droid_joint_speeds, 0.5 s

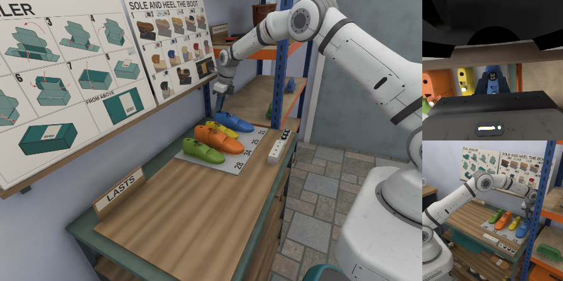R joints 14 53 64 9 50 -33, 787 -146 113, 25 7 -97, 25 -97 0, 20. Torso joints 482. Base. Camera 145 565 501, 61 -61 -51, -73 -68 -7

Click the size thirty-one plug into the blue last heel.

[0.00, 0.02, 0.01, 0.00, -0.03, 0.00, 0.68, 0.000, 0.000, 0.000, 0.000]
